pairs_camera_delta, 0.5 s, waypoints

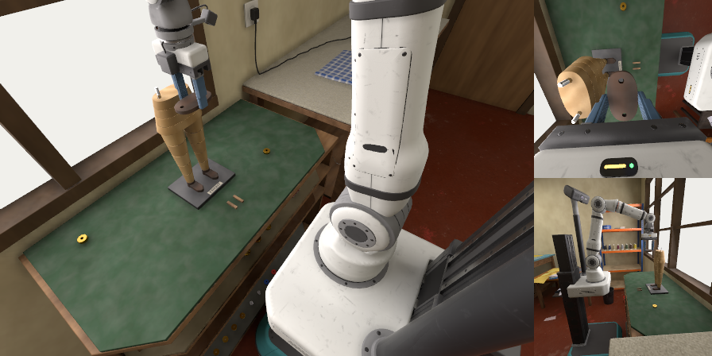R -170 -182 593, 2 66 75, 82 41 -39, 52. Base. Camera 1443, -2 -66 -75

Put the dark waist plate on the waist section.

position x=-67 y=-67 z=+8 rotation rx=+0.0 ry=+0.9 rz=+0.8 grip=-8
